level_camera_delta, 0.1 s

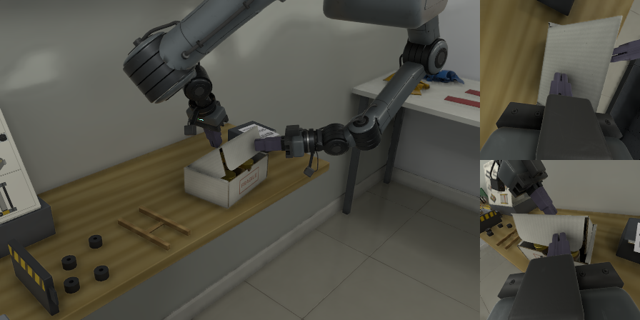R 68 530 1134, -98 16 12, 12 0 99, 2. L -52 520 1128, 22 91 36, 85 0 -53, 1. Base. Camera 660, 1 46 89, 100 -3 0

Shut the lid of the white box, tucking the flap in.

R500508500500500500504 L502504500500500500504 B500500500
